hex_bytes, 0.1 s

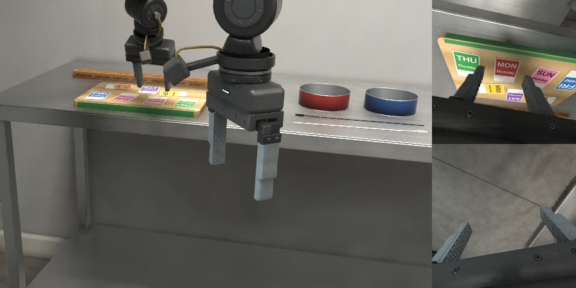R 40 266 635, 0 100 0, -45 0 89, 110. L -141 324 1316, 5 92 38, -98 -4 21, 61. Base. Camera 400, 1 34 94, 100 -4 0

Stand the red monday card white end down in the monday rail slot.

8008008008008008000007EE8158557FB7DB7D0714800800800
